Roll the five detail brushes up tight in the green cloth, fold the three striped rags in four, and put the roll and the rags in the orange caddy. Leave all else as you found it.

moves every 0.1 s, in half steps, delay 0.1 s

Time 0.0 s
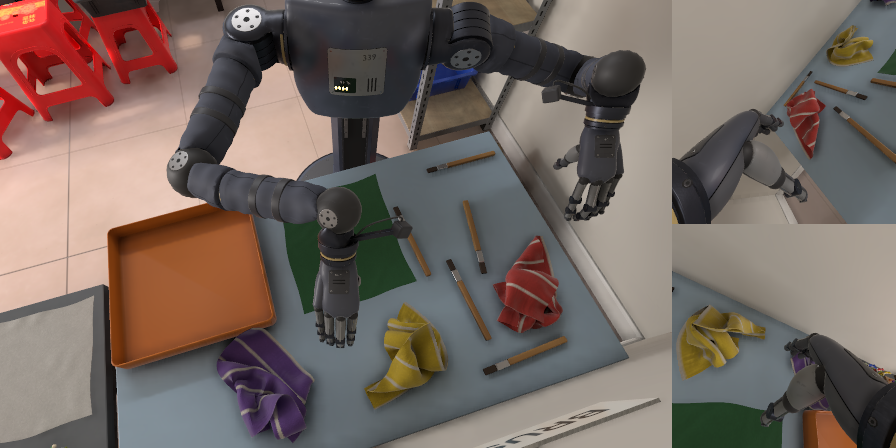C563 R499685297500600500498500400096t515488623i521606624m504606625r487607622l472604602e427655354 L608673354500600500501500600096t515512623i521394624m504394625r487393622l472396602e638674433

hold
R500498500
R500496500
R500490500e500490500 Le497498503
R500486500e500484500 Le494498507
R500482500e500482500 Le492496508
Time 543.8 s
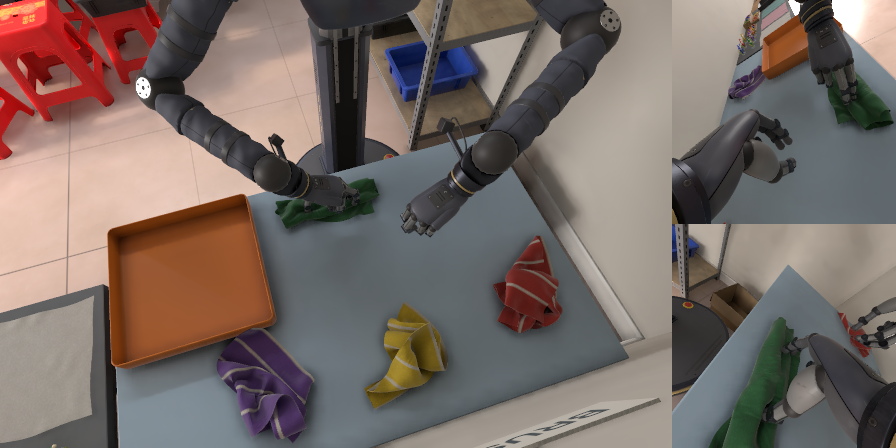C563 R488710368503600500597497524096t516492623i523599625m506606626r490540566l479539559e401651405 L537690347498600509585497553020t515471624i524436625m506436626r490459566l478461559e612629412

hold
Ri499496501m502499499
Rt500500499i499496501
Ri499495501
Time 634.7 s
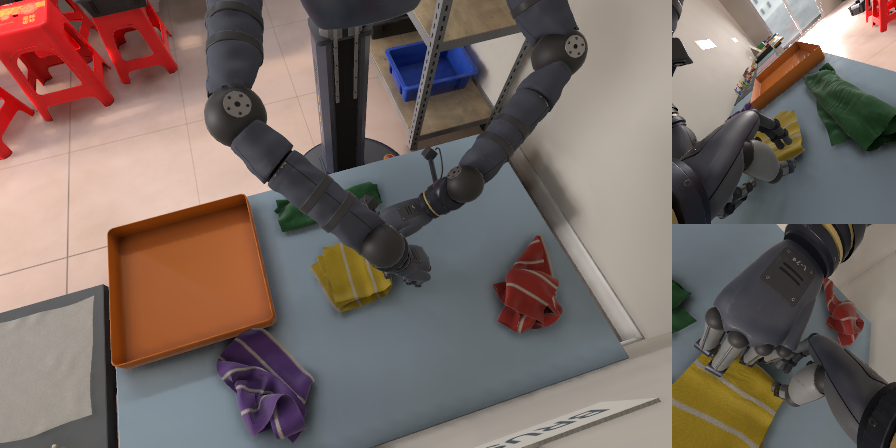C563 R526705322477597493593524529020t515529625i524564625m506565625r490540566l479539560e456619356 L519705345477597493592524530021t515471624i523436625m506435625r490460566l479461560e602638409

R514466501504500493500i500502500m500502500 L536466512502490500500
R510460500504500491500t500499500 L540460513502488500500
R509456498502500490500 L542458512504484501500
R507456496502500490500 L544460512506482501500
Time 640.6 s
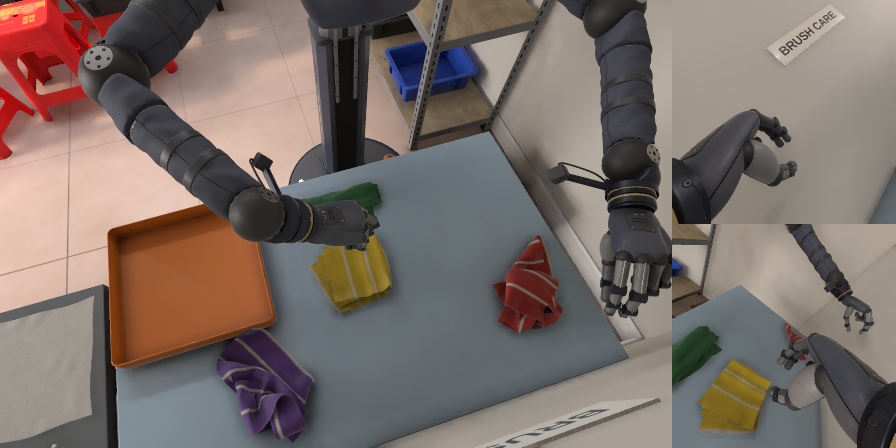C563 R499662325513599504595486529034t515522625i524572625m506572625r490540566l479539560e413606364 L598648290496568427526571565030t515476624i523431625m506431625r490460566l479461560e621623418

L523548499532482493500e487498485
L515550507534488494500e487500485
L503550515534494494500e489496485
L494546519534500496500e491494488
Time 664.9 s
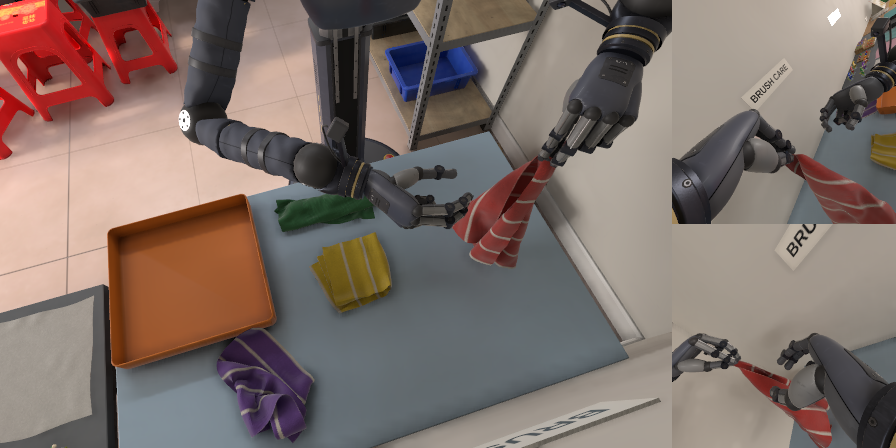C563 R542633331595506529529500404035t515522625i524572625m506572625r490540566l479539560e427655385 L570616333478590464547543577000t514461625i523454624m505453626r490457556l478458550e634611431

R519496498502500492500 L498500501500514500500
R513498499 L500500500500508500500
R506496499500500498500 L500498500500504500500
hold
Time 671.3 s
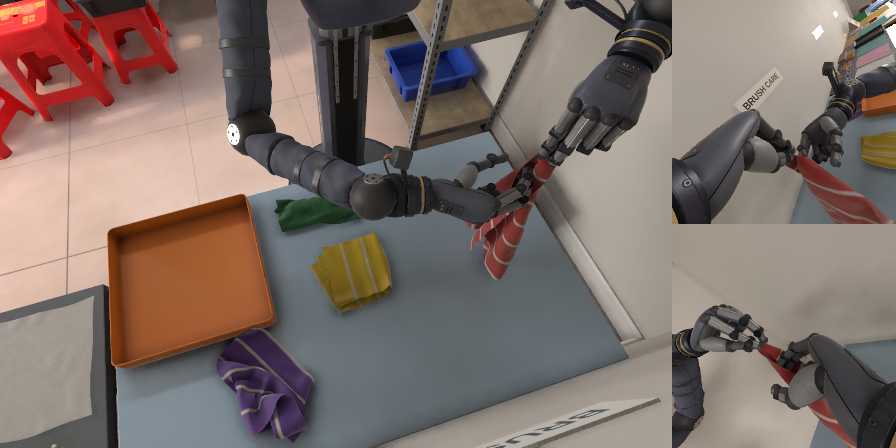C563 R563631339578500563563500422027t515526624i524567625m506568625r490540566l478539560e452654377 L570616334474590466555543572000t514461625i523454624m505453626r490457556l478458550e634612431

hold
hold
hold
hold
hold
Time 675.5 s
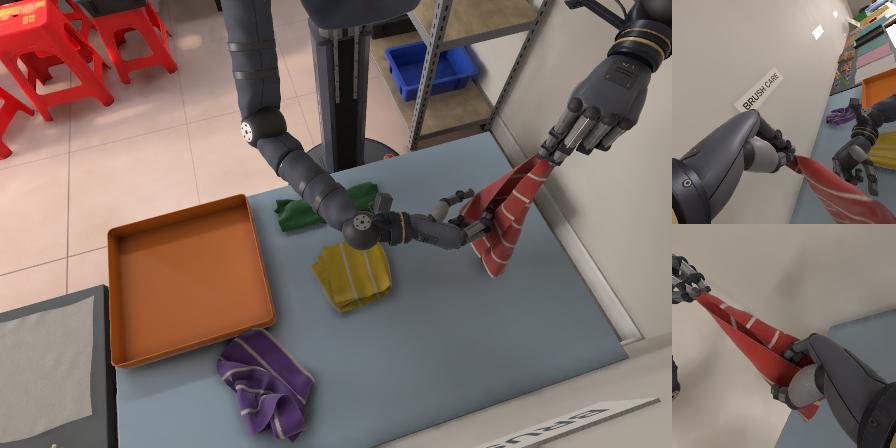C563 R559664341575500566566500425027t515526624i524567625m506568625r490540566l478539560e455663388 L570616334474590466555543572000t514461625i523454624m505453626r490457556l478458550e634612431

R494530501
R494526499
R496522499
R498514500
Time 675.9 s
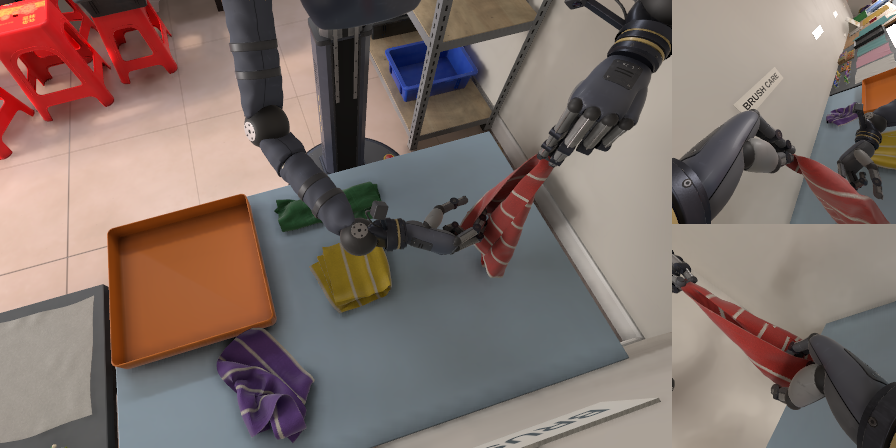C563 R558670341575500566566500425027t515526624i524567625m506568625r490540566l478539560e457664389 L570616334474590466555543572000t514461625i523454624m505453626r490457556l478458550e634612431

R500508502
hold
hold
R498500500
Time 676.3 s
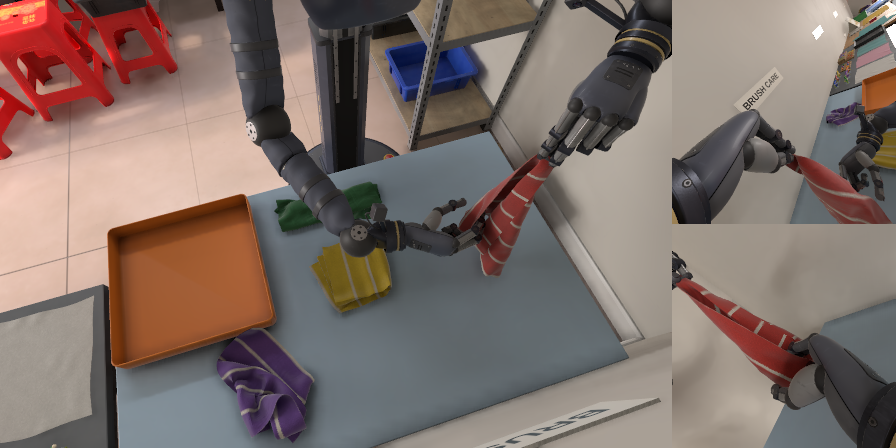C563 R558672341575500566566500425027t515526624i524567625m506568625r490540566l478539560e457664390 L570616334474590466555543572000t514461625i523454624m505453626r490457556l478458550e634612431

hold
hold
hold
hold
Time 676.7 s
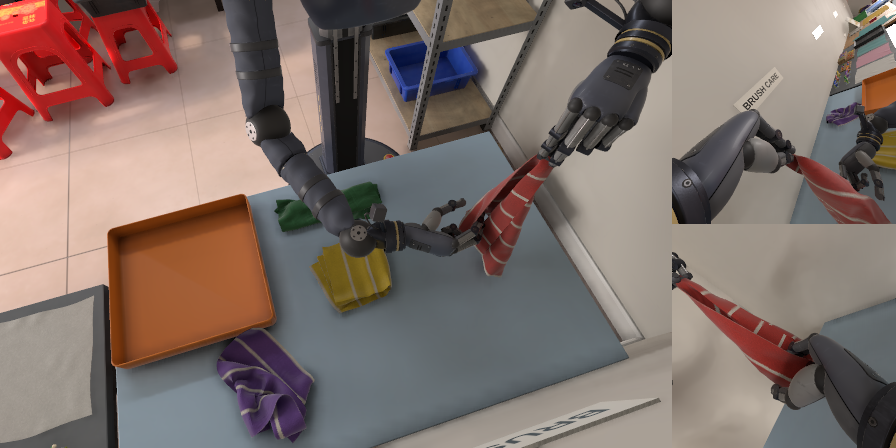C563 R558672341575500566566500425027t515526624i524567625m506568625r490540566l478539560e457664390 L570616334474590466555543572000t514461625i523454624m505453626r490457556l478458550e634612431

hold
hold
hold
R500502500498498500500t500502500m500499500
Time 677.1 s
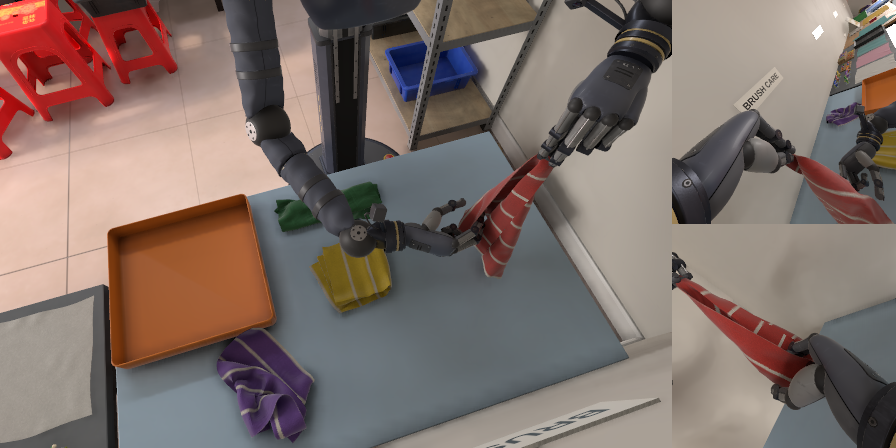C563 R558672341575500566566500425027t515526624i524567625m506568625r490540566l478539560e457664390 L570616334474590466555543572000t514461625i523454624m505453626r490457556l478458550e634612431

R499504498498494500500t501507499i500497499m500497499r500500499l501500499
R499506496500492500500t500503500i500499500m500498500r499500500l501500500
R497510493500490500500t500507499i499496500m500496499r500500498l500500499
R498514491500486502500t499497501i500501501m500501501r500500501l500500501
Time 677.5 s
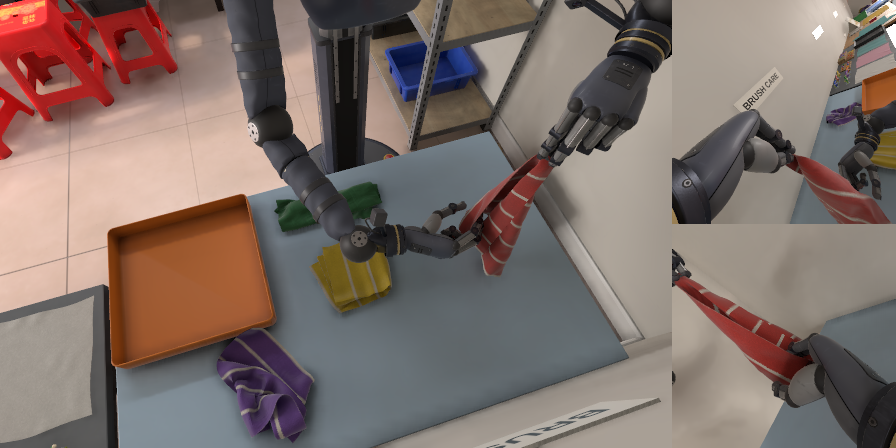C563 R558673341572500569569500428021t515530624i524566625m506566625r490540566l479539559e459663388 L570616334474590466555543572000t514461625i523454624m505453626r490457556l478458550e634612431

R496514489500484502500
R496514489500484500500r500500501
R496514491500486500500
R498512491500486500500
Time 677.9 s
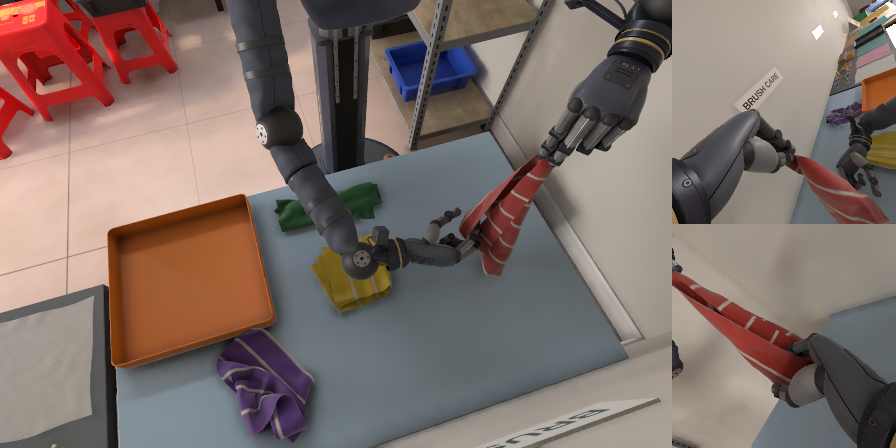C563 R556676339564500577577500436024t515527625i524566626m506567626r490540566l479539560e465657381 L570616334474590466555543572000t514461625i523454624m505453626r490457556l478458550e634612431

R496512493500488500500
R497508495498490500500
R499506498
R500502498500496500500
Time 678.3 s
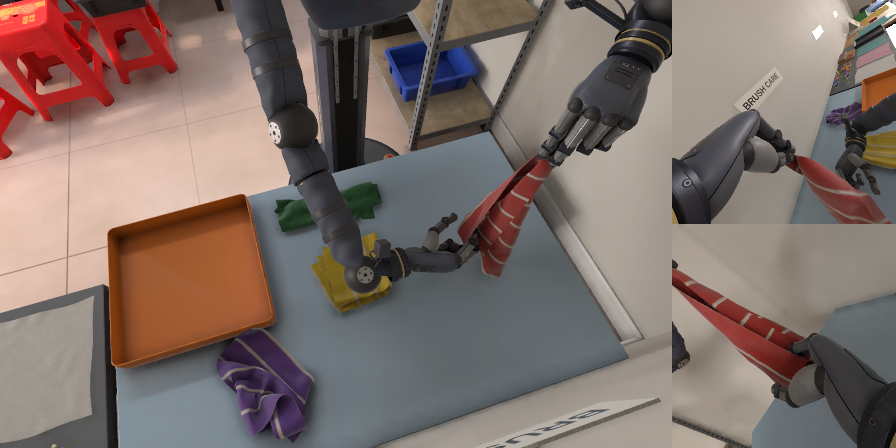C563 R556678338557500582582499443024t514527625i524567626m506567626r490540566l479539560e473649375 L570616334474590466555543572000t514461625i523454624m505453626r490457556l478458550e634612431

hold
R500498500
hold
hold
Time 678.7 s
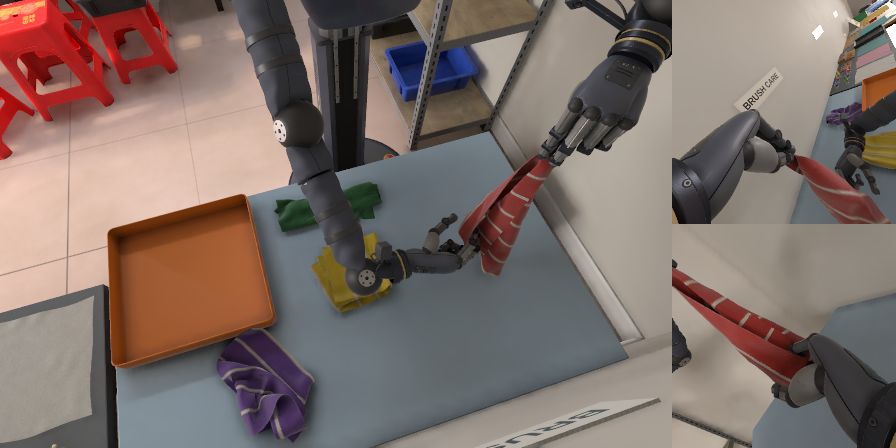C563 R556678338556500583583499444024t514527625i524567626m506567626r490540566l479539560e476645373 L570616334474590466555543572000t514461625i523454624m505453626r490457556l478458550e634612431

hold
R498500500500502500500
R499500498500504500500 L500500502
R497500495500506502500 L499500506
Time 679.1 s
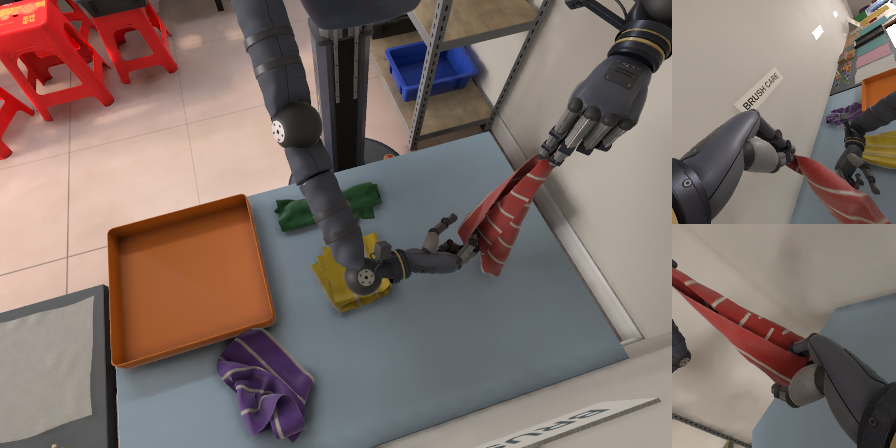C563 R555679337557500582582500443024t514527625i524567626m506567626r490540566l479539560e475646374 L570616334474590466555543572000t514461625i523454624m505453626r490457556l478458550e634612431

R495498495500508500500 L498498508
R493500494500512500500 L496498507500502498500
R496498493500512500500 L496500507
R496498493500510500500 L496500507500500500500
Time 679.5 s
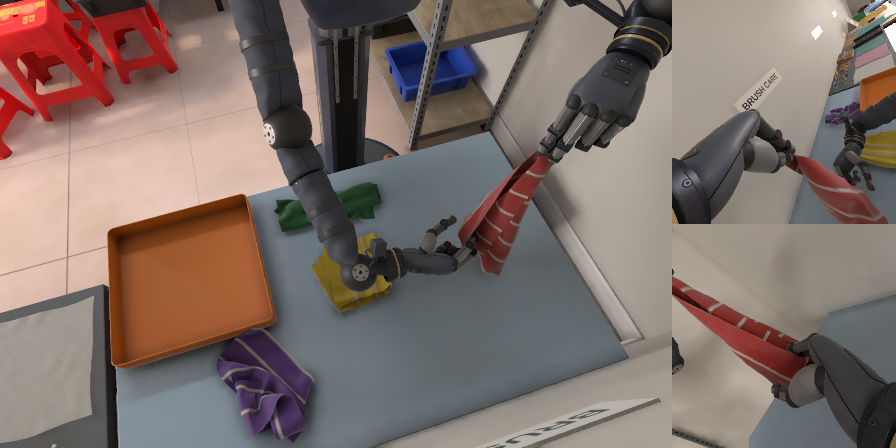C563 R555678336563501578578500437024t514527625i524567626m506567626r490540566l479539560e470651377 L570616335474591467556542572000t514461625i523454624m505453626r490457556l478458550e634612431

R496498493502510500500 L498500508
R497500495502508500500
R497500497500506500500 L499500504
hold
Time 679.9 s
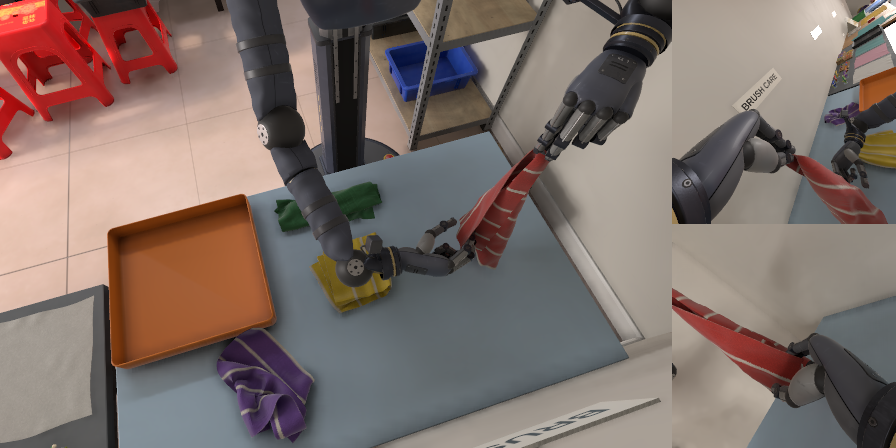C563 R554678334567500574574500433024t514527625i524567626m506567626r490540566l479539560e466655379 L569616336474591467555542572000t514461625i523454624m505453626r490457556l478458550e634612432

hold
hold
hold
hold
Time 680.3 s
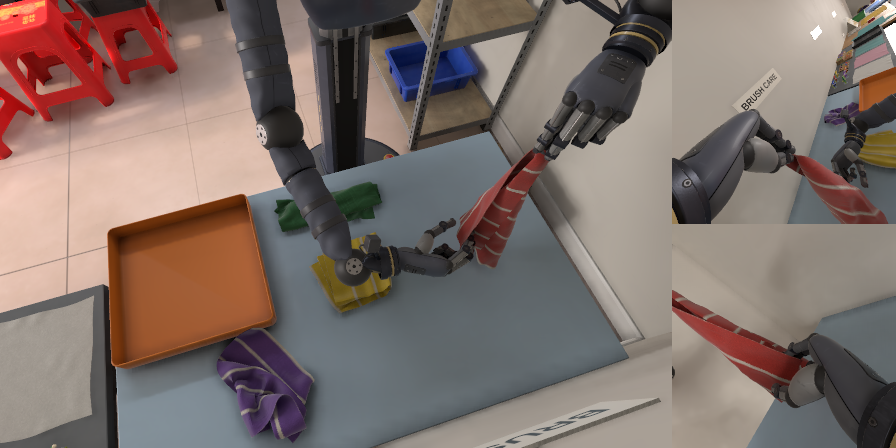C563 R554678334568500573573500432024t514527625i524567626m506567626r490540566l479539560e465656380 L569616336474591467555542572000t514461625i523454624m505453626r490457556l478458550e634612432

hold
hold
hold
hold
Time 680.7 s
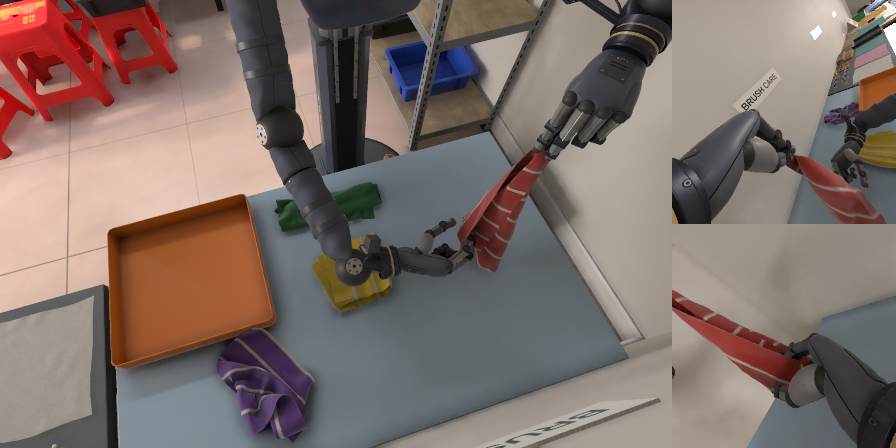C563 R554678334568500573573500432024t514527625i524567626m506567626r490540566l479539560e465656380 L569616336474591467555542572000t514461625i523454624m505453626r490457556l478458550e634612432

hold
hold
hold
hold
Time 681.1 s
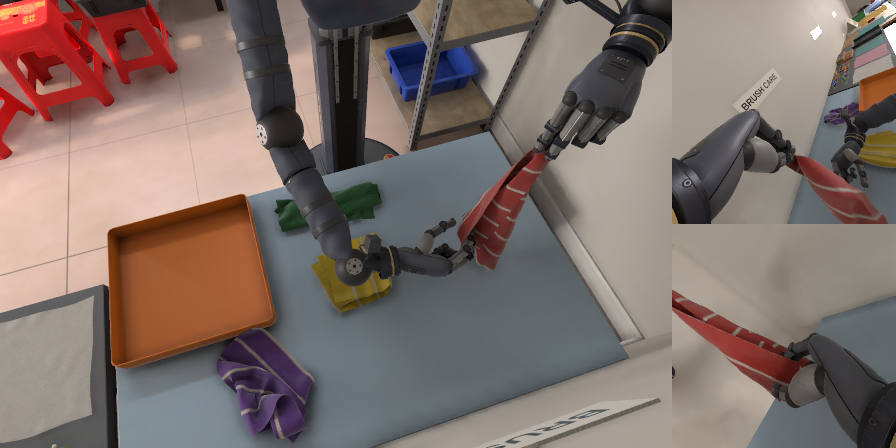C563 R554678334568500573573500432024t514527625i524567626m506567626r490540566l479539560e465656380 L569616336474591467555542572000t514461625i523454624m505453626r490457556l478458550e634612432

hold
hold
hold
hold
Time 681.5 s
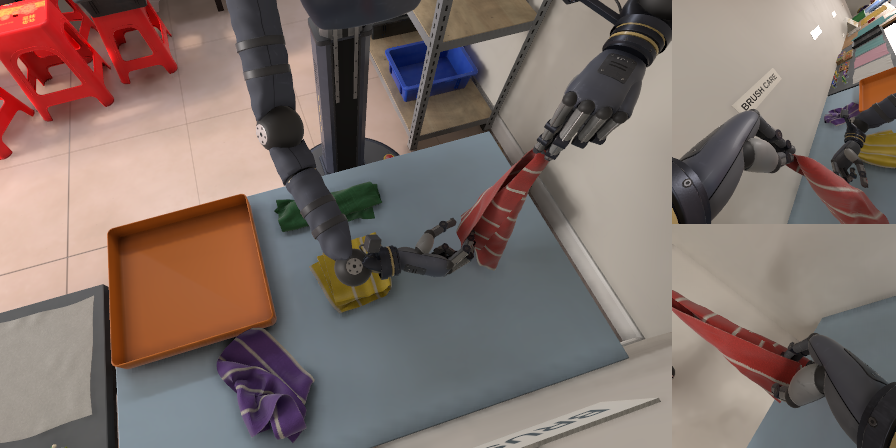C563 R554678334568500573573500432024t514527625i524567626m506567626r490540566l479539560e465656380 L569616336474591467555542572000t514461625i523454624m505453626r490457556l478458550e634612432

hold
hold
hold
hold
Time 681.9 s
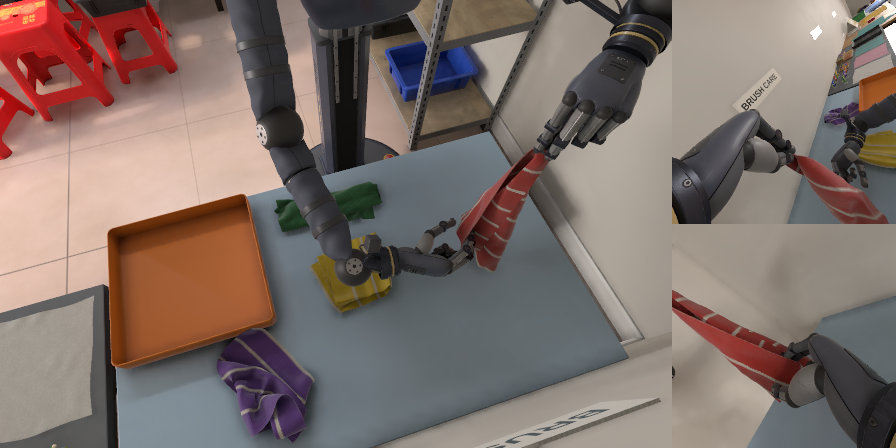C563 R554678334568500573573500432024t514527625i524567626m506567626r490540566l479539560e465656380 L569616336474591467555542572000t514461625i523454624m505453626r490457556l478458550e634612432

hold
hold
hold
hold
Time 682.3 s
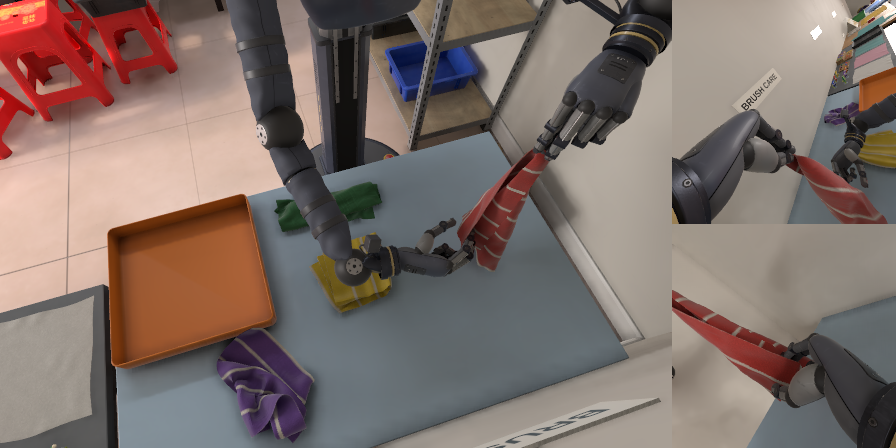C563 R554678334568500573573500432024t514527625i524567626m506567626r490540566l479539560e465656380 L569616336474591467555542572000t514461625i523454624m505453626r490457556l478458550e634612432

hold
hold
hold
hold
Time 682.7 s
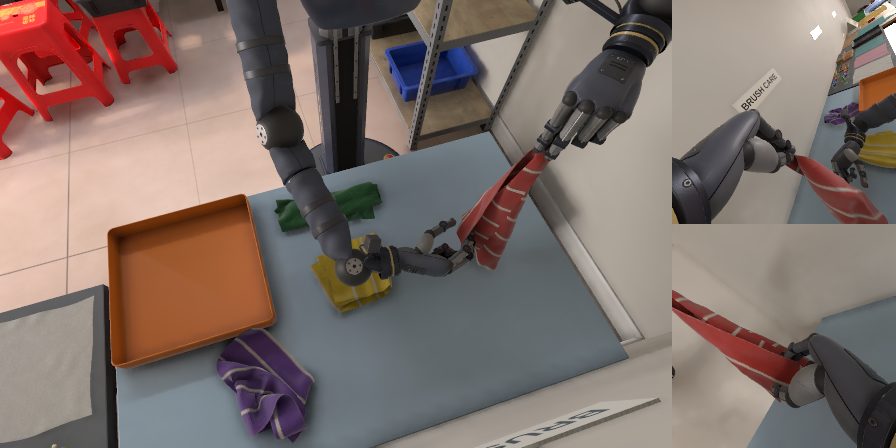C563 R554678334568500573573500432024t514527625i524567626m506567626r490540566l479539560e465656380 L569616336474591467555542572000t514461625i523454624m505453626r490457556l478458550e634612432

hold
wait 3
R500498498500502500500
hold
R497500495500504500500
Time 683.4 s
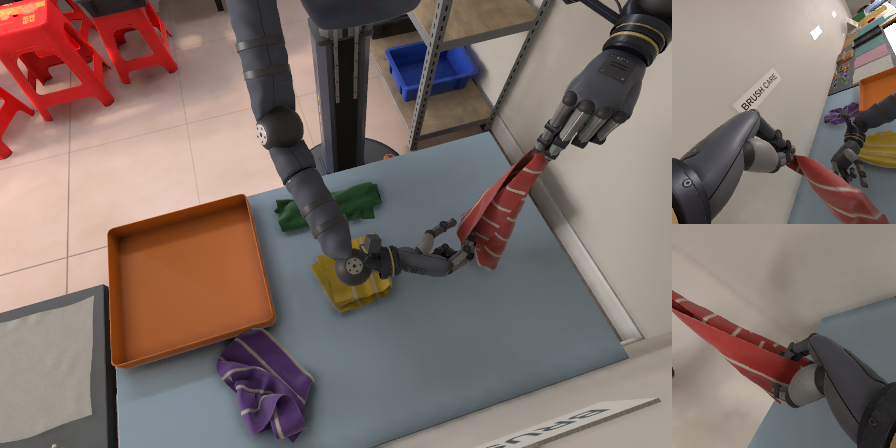C563 R554678334569500573573500431024t514527625i524567626m506567626r490540566l479539560e465656380 L569616336474591467555542572000t514461625i523454624m505453626r490457556l478458550e634612432

R497500493500504498500
R497500493500506498500
R499498494500506500500t501506500i500495500m500495500
R497500493500506500500t501507500i500494500m500494500
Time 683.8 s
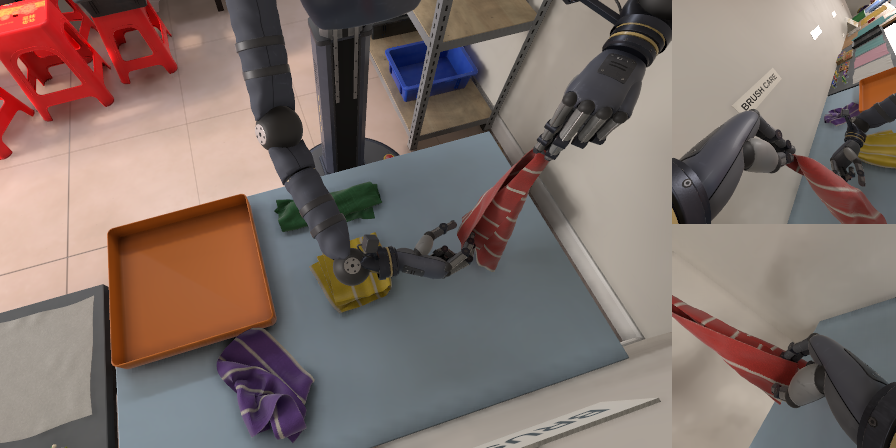C563 R554678333571500570570500429024t515527625i524566626m506567626r490540566l479539560e465656381 L569616336474591467555542572000t514461625i523454624m505453626r490457556l478458550e634612432

R497500493t500507500i500494500m500494500
R499500496500502500500t500506500i500493500m500494500
Rt500505500i500494500m500494500
R502500499t500506499i500493499m500494499
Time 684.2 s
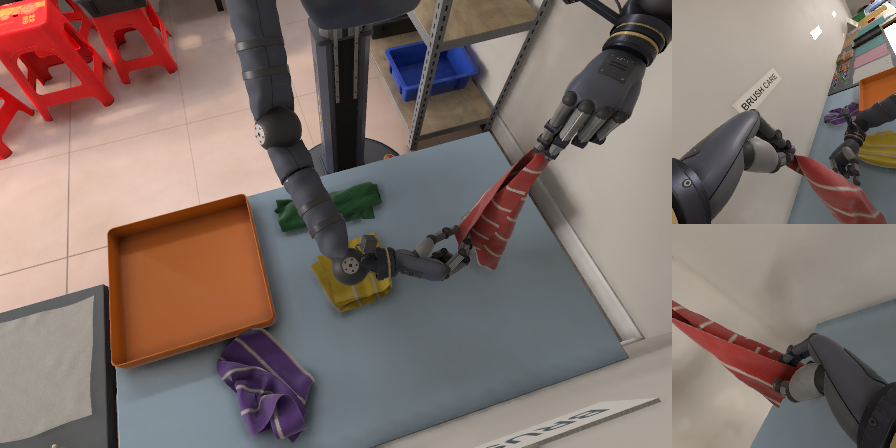C563 R553678331573500569569500427008t515535625i524559626m506559626r490540566l479539560e464657381 L569616336474591467555542572000t514461625i523454624m505453626r490457556l478458550e634612432

Rt500506499i500493499m500494499
R500500498t500505500i500494500m500494500
R500500498i500495500m500495500
Rt500507499i499494498m500494499
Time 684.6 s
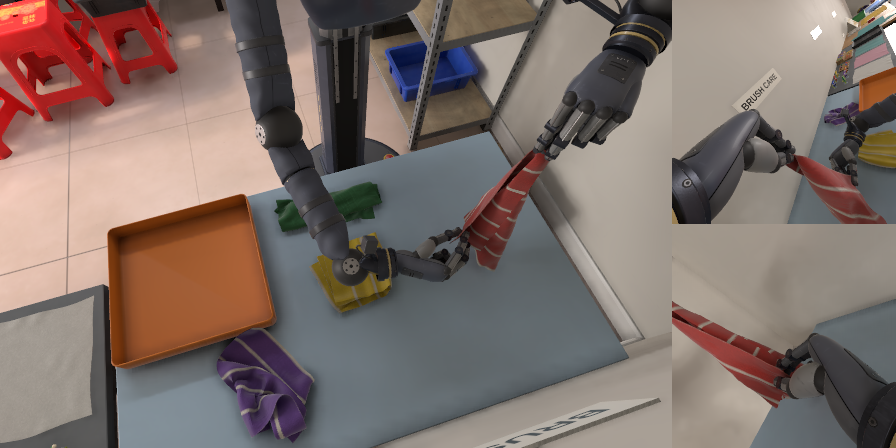C563 R554678331573500569569500427000t515538625i525553626m507553626r490540566l479539560e465656381 L569616336474591467555542572000t514461625i523454624m505453626r490457556l478458550e634612432

R502500499t500507498i499495499m499496498
R501500496t501513496i498493498m499493497r500500498l500500498
Rt501519493i497491497m499491495r500500497
Rt501520493m499490495l501500497
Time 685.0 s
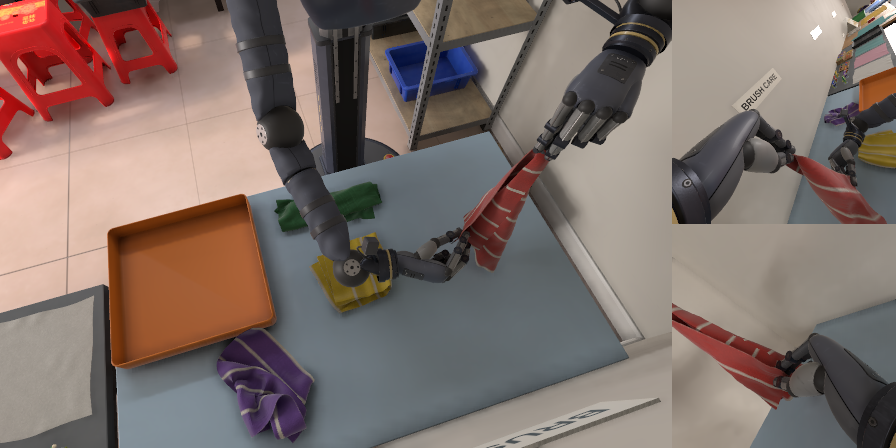C563 R554678330573500569569500427000t515538626i525551626m507552627r490540565l479539559e466656380 L569616336474591467555542572000t514461625i523454624m505453626r490457556l478458550e634612432

Ri497491497r500500497l501501497
Rr500500497
Rr500500497l500500498
R500500500r500500497l500500498
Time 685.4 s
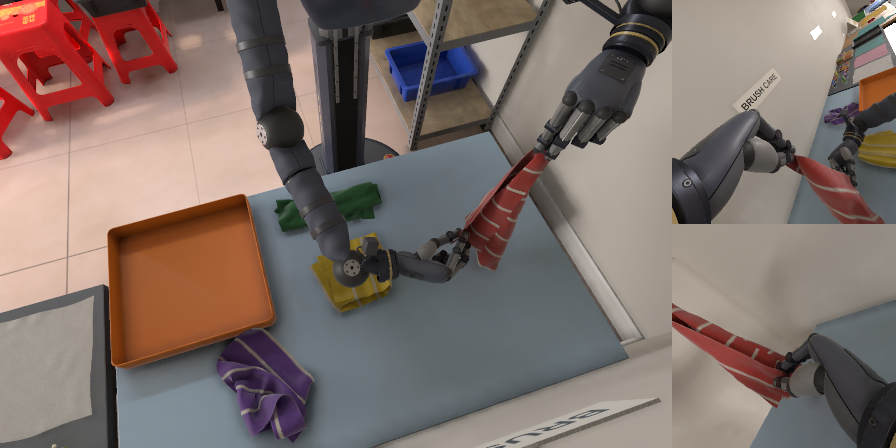C563 R554678330573500569569500427000t515538626i525550626m507553627r490540562l479540556e466656380 L569616336474591467555542572000t514461625i523454624m505453626r490457556l478458550e634612432

Rl500500498
Rr500501497l500501498
Rl500501498
Rr500501498l500501498
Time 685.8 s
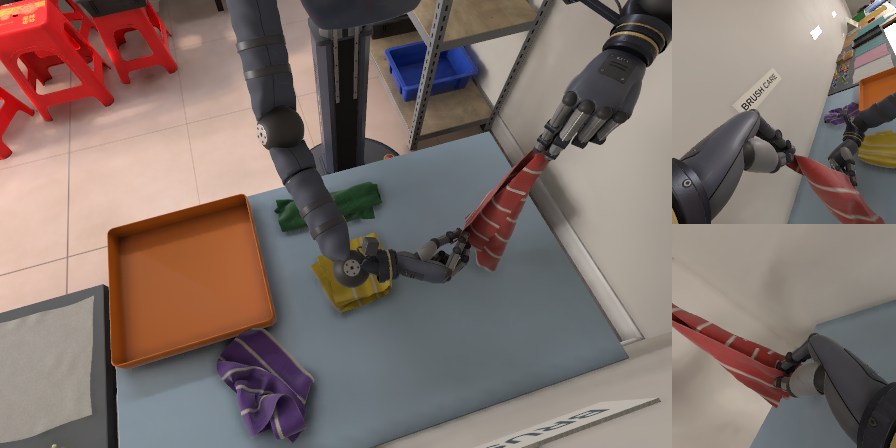C563 R554678330573500569569500427000t515538626i525550626m507553627r490540558l479541553e466656380 L569616336474591467555542572000t514461625i523454624m505453626r490457556l478458550e634612432

Rl500501498
Rr499501499
hold
R498498501498502501500r500501499e485502501 L500500502500498500500
R493496503495504505500r500501499 L503502505500496502500
R487492503494506509500 L506504510501494502500
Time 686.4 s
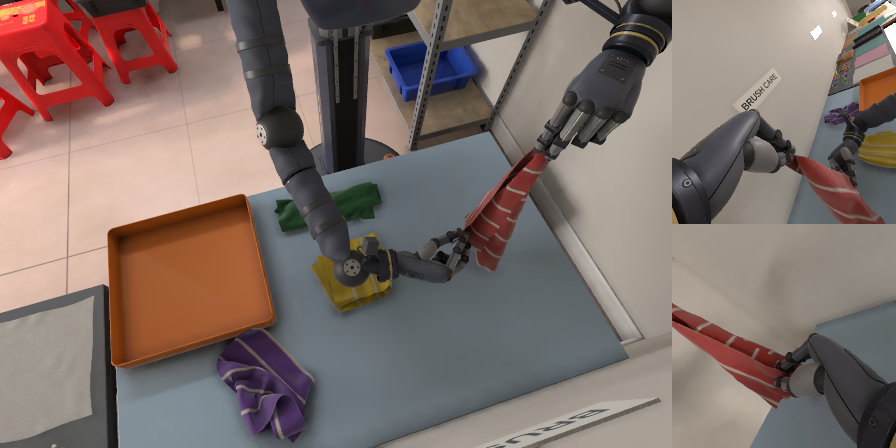C563 R554678330573501568568500427000t515538626i525550626m507553627r490542557l478542551e465656380 L569616337474591466555542572000t514461625i523454624m505453626r490457556l478458550e634611433

R481488504491508512500r500501499 L509506514501490504500
R476484507486510515500 L510508517501486504500
R473482510483512519500 L514510520503484507500
R471478510481514520500 L515510522503482507500
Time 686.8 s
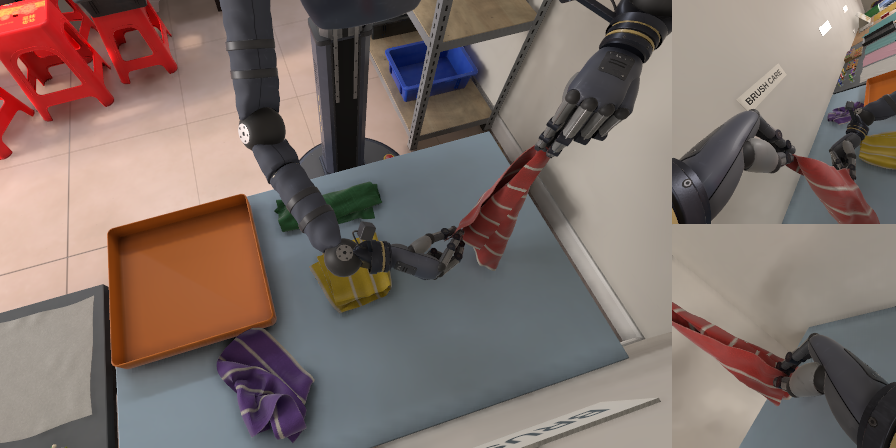C563 R550676331576513563564500423000t515538626i525550626m507553627r490543556l478542551e454659383 L571617339474590465548543576000t514461625i523454624m505453626r490457556l478458550e636612437

R471478510481514520500 L515512522503480507500
R475476513481514520500 L515512522503480507500
R476474513481514520500 L517512522503482507500
R476472513481514520500 L517512522503482507500e510496535
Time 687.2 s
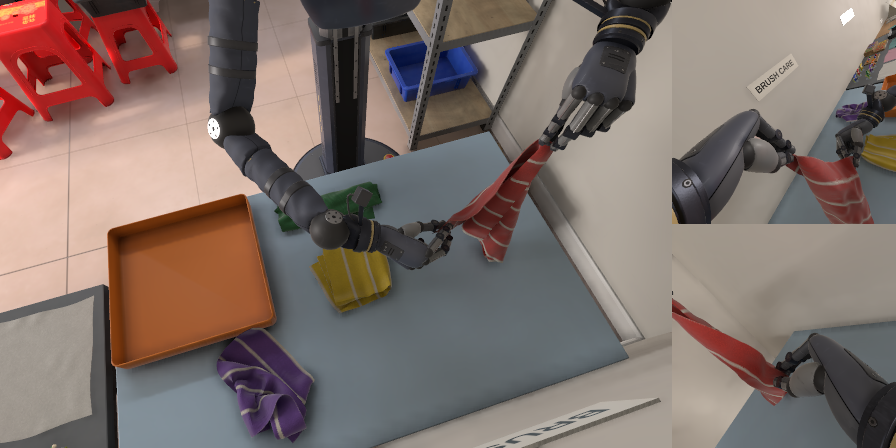C563 R544672333579533552555498417000t515538626i525550626m507553627r490543556l478542551e437659385 L575620344474589463534544583000t514461625i523453624m505453626r490457556l478458550e639612444

R478470513481514520500 L516512520503480507500e509492531
R480470516483514521500 L516512520503480507500e507496530
R482470514483514521500 L515512522503480507500
R485468513481514522500e476484497 L517512522503480507500
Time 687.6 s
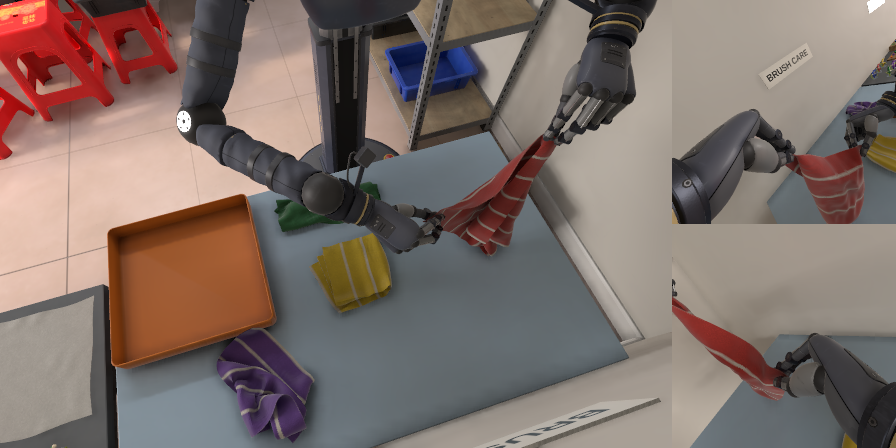C563 R540667335577552537547494412000t515538626i525550626m507553627r490543556l478542551e425653383 L578623348475589461519544588000t515461625i523453625m505453626r490457556l478458550e641611452

R486468515481514522500 L517512522503482507500
R486466515481514522500 L517512522503482507500
R488468516481514522500 L515512522503480507500
R491466514481514522500 L515512522504480507500
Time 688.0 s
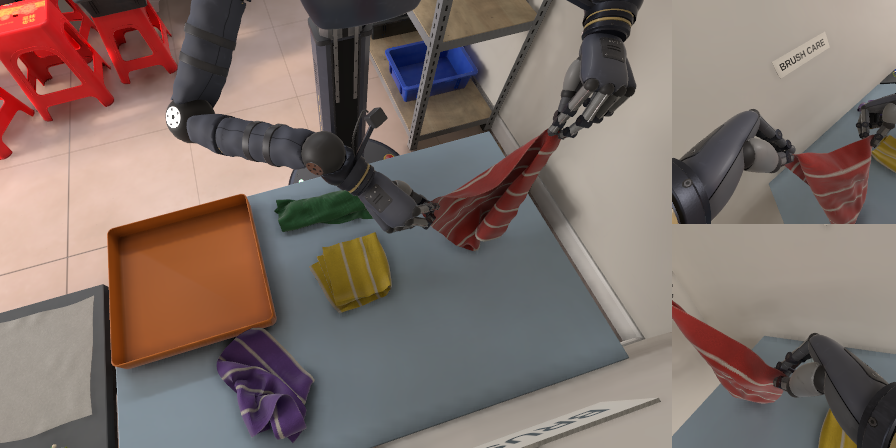C563 R536661338570568521539488409000t515538626i525550626m507552627r490543556l478542551e422651383 L582625353476588459504543590000t515460625i523453625m505453626r490457556l478458550e642611458

R493464515481514522500 L516512520504480507500
R494462517481514520500 L518512521503480507500
R496462518483514521500 L517512522503482507500
R498462518481514522500 L515512522503482507500
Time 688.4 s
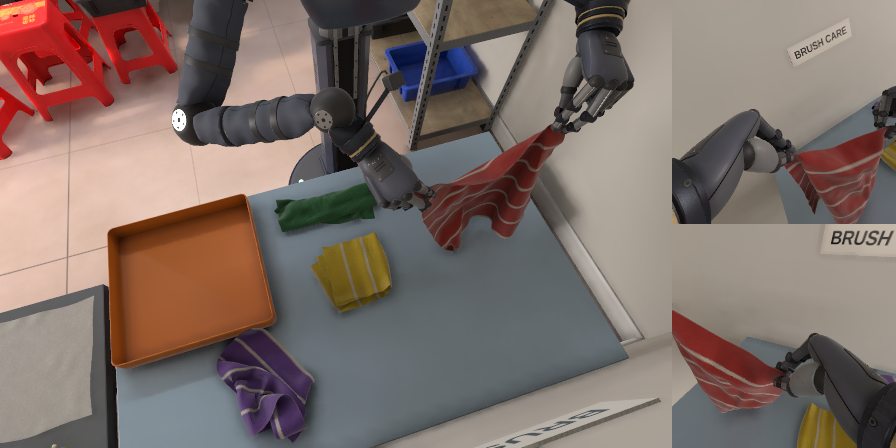C563 R534653341559580503531480407000t515538626i525550626m507552627r490543556l478542551e425652382 L586628357478588458488541591000t515460625i523453625m505453626r490457556l478458550e642611464

R499460520481514522500 L515512522503480507500
R501460521481514522500 L515512522503480507500
R502462519482514523500 L516512520503482507500
R504464517483514519500 L514510518503484507500
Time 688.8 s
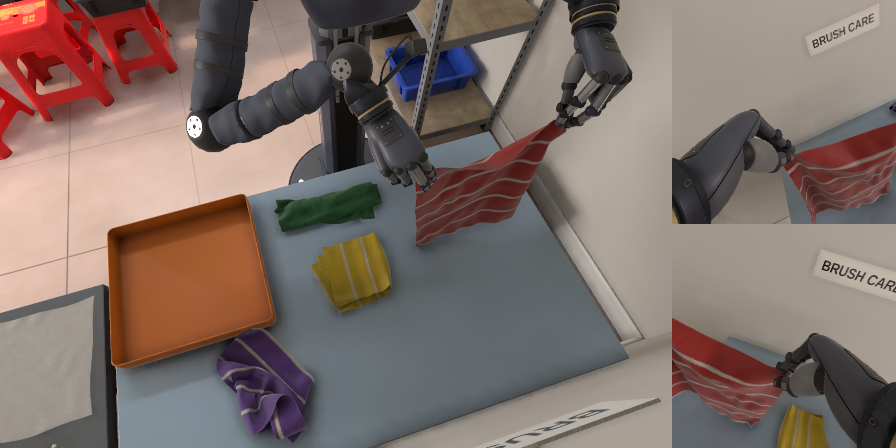C563 R533645344545588485525471408000t515538626i525550626m506552627r490543556l478542551e434650377 L590630362479587456473538588000t515460625i523453625m505453626r490457556l478458550e643610469

R505470515486512515500e548480472 L511508515503486505500
R503478513491508512500 L509506512501488502500
R500484508494504509500 L506504508501492502500
R499492504497502505500 L501502504
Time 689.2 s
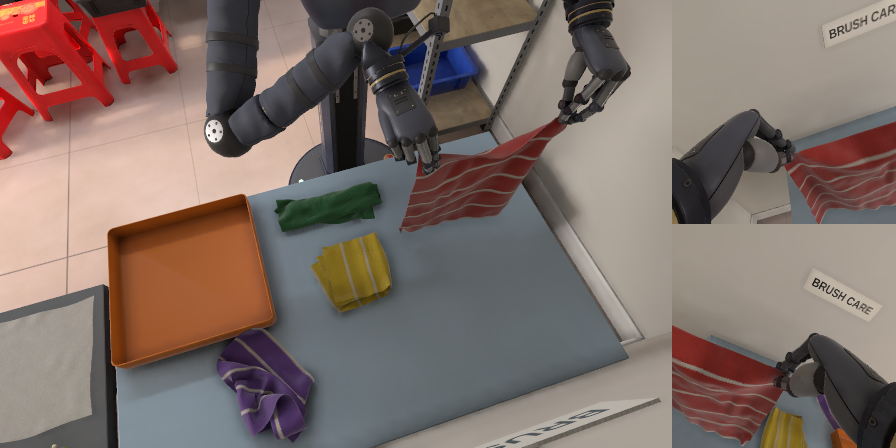C563 R533638347532590472520464409000t515538626i525550626m506552627r490543556l478542551e445647371 L592632366481587455462536585000t515460625i523452625m505453626r490457556l478458550e643609472

L500502502
R500500500500500502500
L500500500
hold
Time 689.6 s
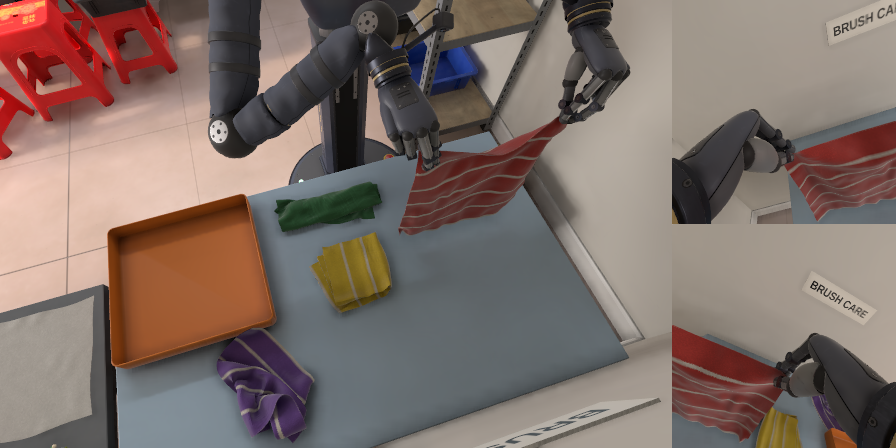C563 R533637348530591470521463409000t515538626i525550626m506552627r490543556l478542551e446646370 L593633366481587455461535585000t515460625i523452625m505453626r490457556l478458550e643608472

hold
hold
hold
hold
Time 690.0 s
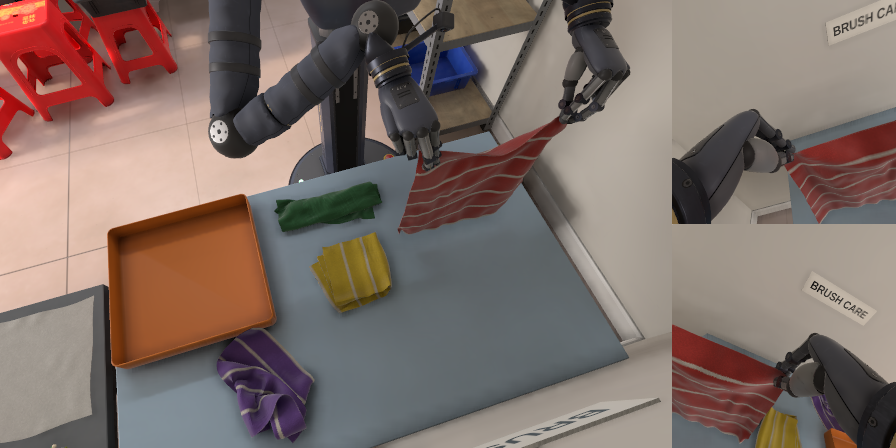C563 R533637348529591470521463409000t515538626i525550626m506552627r490543556l478542551e446646370 L593633366481587455461535585000t515460625i523452625m505453626r490457556l478458550e643608472

hold
hold
hold
hold
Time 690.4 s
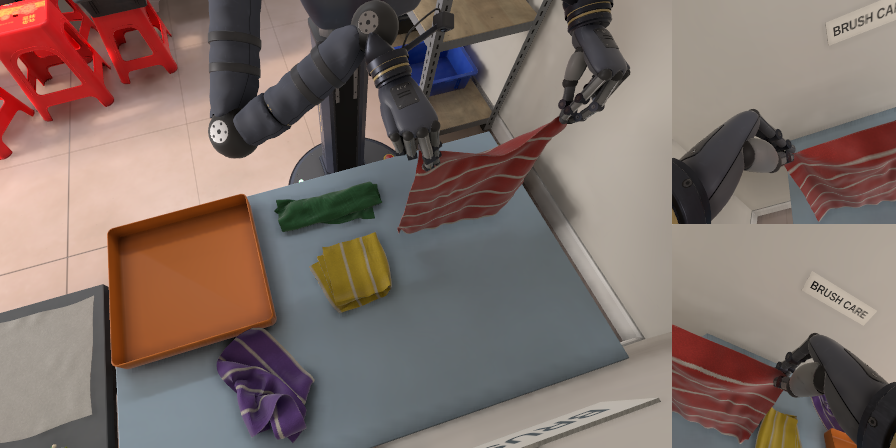C563 R533637348530591470521463409000t515538626i525550626m506552627r490543556l478542551e446646370 L593633366481587455461535585000t515460625i523452625m505453626r490457556l478458550e643608472

hold
hold
hold
hold
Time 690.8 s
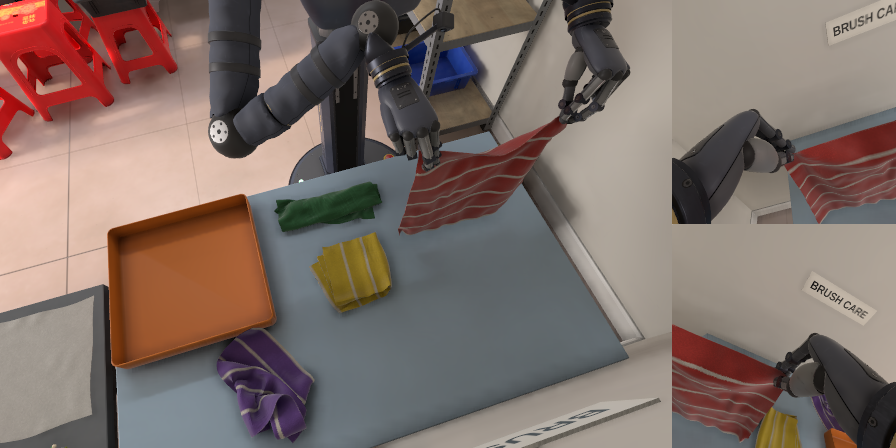C563 R533637348530591470521463409000t515538626i525550626m506552627r490543556l478542551e446646370 L593633366481587455461535585000t515460625i523452625m505453626r490457556l478458550e643608472

hold
hold
hold
hold
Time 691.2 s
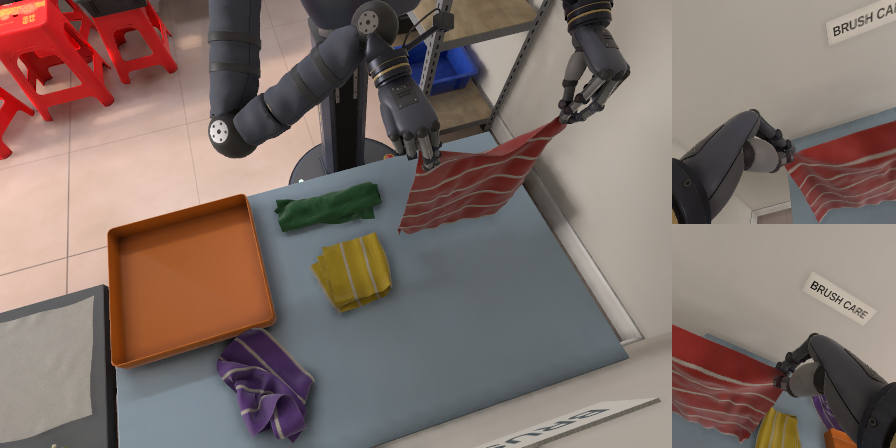C563 R533637348530591470521463409000t515538626i525550626m506552627r490543556l478542551e446646370 L593633366481587455461535585000t515460625i523452625m505453626r490457556l478458550e643608472

hold
R500504500 L500504500
R500510500 L500508500
R500518498502500500500 L500516500
R499526496 L500522498501500502500
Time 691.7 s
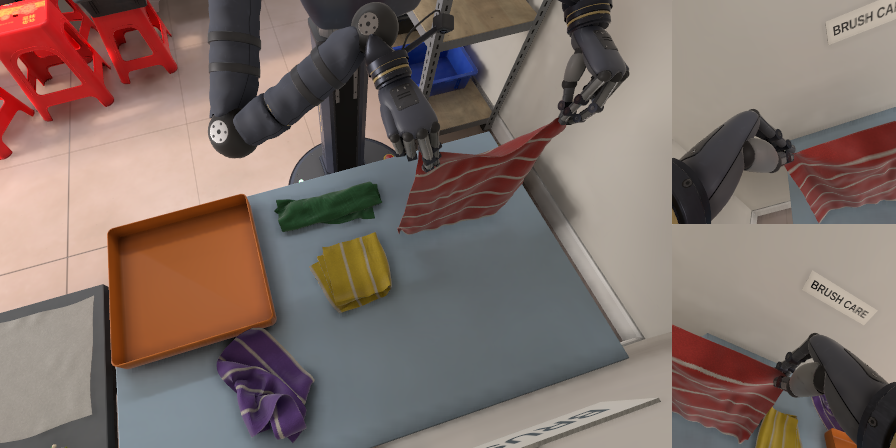C563 R533638347530591470521463409000t515538626i525550626m506552627r490543556l478542551e446646370 L593634366481587455461535585000t515460625i523452625m505453626r490457556l478458550e643609472

R499536494502500500500 L503530495503500503500
R500540490504500501500 L505536489
R504540484504500501500 L506536483502500500500
R505538479504500501500 L507536477504502501500
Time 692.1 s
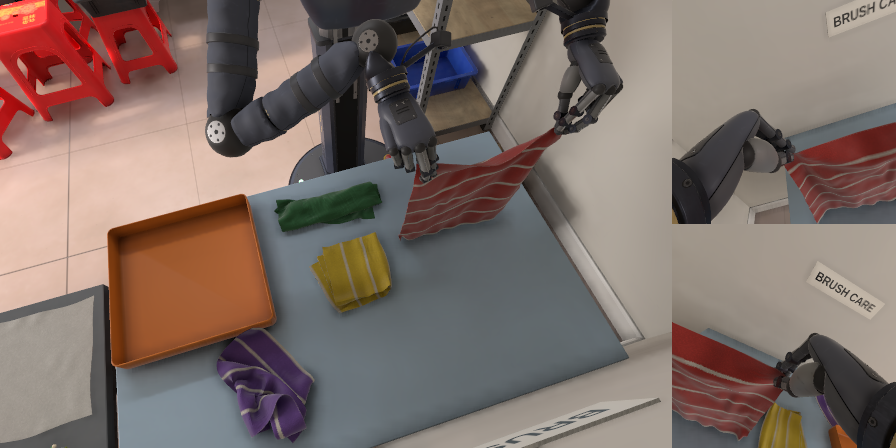C563 R533645346529592472521466408000t515538626i525550626m506552627r490543556l478542551e443649373 L593640365480588457460533586000t515460625i523452625m505453626r490457556l478458550e642611472

R506536475504500501500 L509532471504502501500
R509532469e492498500 L510532465
R510530467502500500500 L512532464502500500500
R510530467 L512532464502500500500
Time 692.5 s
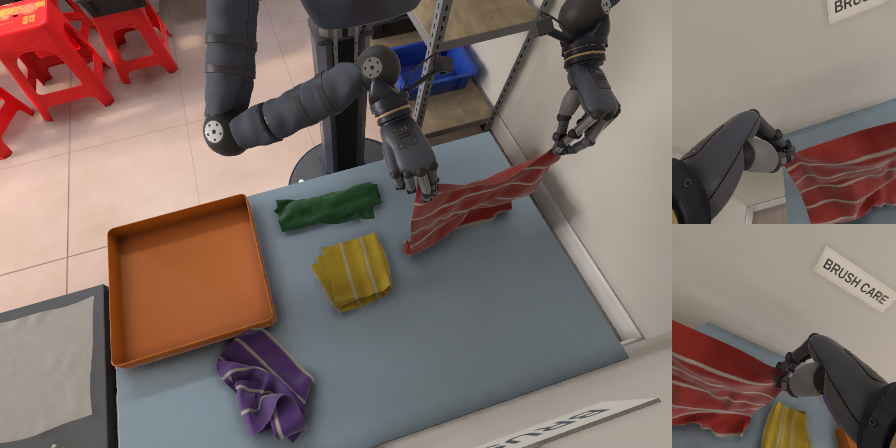C563 R535653341528592475521468408000t515538626i525550626m506552627r490543556l478542551e441650374 L595647359479589459461531587000t515460625i523452625m505453626r490457556l478458550e641616468

R510530467502498500500 L512530464502500500500
R510532467 L510530463
R510532467 L510532465
R511532470 L512534466e493516476
